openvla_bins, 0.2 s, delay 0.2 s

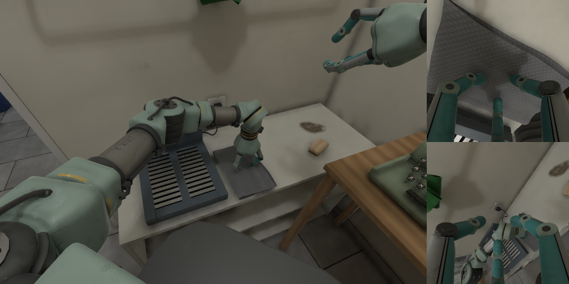R 268 -187 426, -29 -14 95, 21 96 20, 47, tips 0 -31 147, 27 16 147, -27 16 146. L 120 81 791, 0 70 71, 99 12 -12, 46, tips 0 31 146, 27 -15 146, -27 -15 146. Head 25 45. Camera 1275, 0 -71 -71

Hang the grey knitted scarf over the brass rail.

128 128 128 128 128 128 84 128 128 128 128 128 128 128 128 128 128 131 131 128 129 128 82 128 128 128 128 128 128 128 128 128 128 128
